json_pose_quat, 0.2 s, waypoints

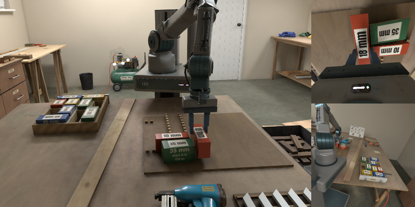R 597 233 91, -1 0 -100, 25 -97 0, 38. Base. Camera 1426 271 485, -92 -21 -34, -21 98 -3
{"arm": {"position": [0.597, 0.233, 0.091], "rotation": [0.000, -0.992, -0.128, 0.005], "gripper": 0.038}, "base": [0.000, 0.000, 0.000]}

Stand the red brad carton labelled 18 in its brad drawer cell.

{"arm": {"position": [0.592, 0.217, 0.135], "rotation": [0.001, -0.992, -0.128, 0.004], "gripper": 0.028}}
